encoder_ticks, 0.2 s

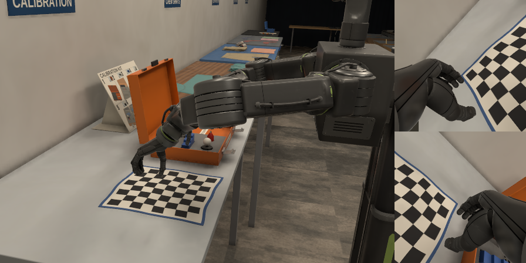R joints 73 41 -89 107 38 -73 78, 548 -125 928, 0 0 -100, 100 -5 0, 46, tips 13 10 105, 18 68 105, 3 69 105, -10 69 102, -23 70 92. L joints 91 40 -113 105 45 -57 82, 558 133 925, 0 0 -100, -100 5 0, 46, tips 13 -10 104, 18 -69 105, 4 -68 105, -11 -69 102, -23 -70 92. Torso joints 760. Base. Camera 206 1101 1402, 21 -92 -32, -97 -23 4
2874,2512,1033,3269,2478,1216,2930,46,13,10,105,18,68,105,3,69,105,-10,69,102,-23,70,92,3083,2502,765,3246,2556,1402,2984,46,13,-10,104,18,-69,105,4,-68,105,-11,-69,102,-23,-70,92,760,0,0,2048

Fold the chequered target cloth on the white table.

2869,2511,1030,3266,2472,1221,2932,46,12,10,105,18,69,105,3,68,105,-10,69,102,-23,70,92,3077,2500,764,3243,2547,1403,2988,46,13,-10,104,18,-69,105,4,-69,105,-11,-69,102,-24,-71,92,760,0,0,2048
